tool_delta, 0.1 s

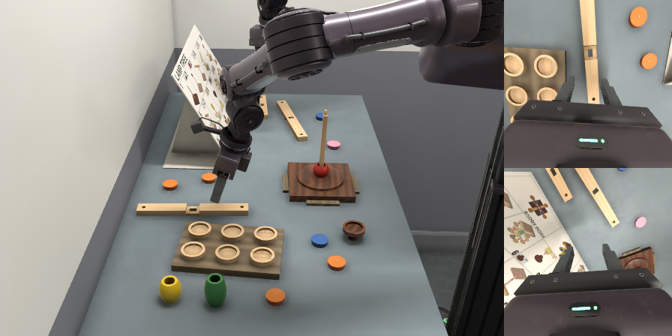R 55 563 1470, 0 100 0, 93 0 -37, 55. L -72 693 1064, -29 96 4, 15 0 99, 50. Base. Camera 764, 0 51 86, 100 -1 0

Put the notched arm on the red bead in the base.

R500500500 L510507523505505487500 B500500500
